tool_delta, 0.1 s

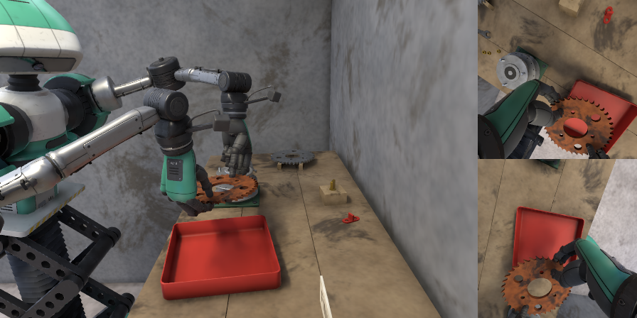R -85 290 625, 31 67 68, -28 74 -61, 6, tips 15 39 123, 24 61 125, 7 60 126, -10 42 56, -22 41 51. L -34 287 741, -31 67 -67, -28 -74 -61, 6, tips 16 -43 123, 24 -64 125, 7 -64 125, -10 -43 56, -22 -42 51. Base. Camera 1249, -2 32 95, 100 7 0

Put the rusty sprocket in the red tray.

R503510488499502502494t501508498i499495499m499492496r500500500l501500500 L507511511501499502494t501493498i499506499m500505498r500500500l501500500 B500500500
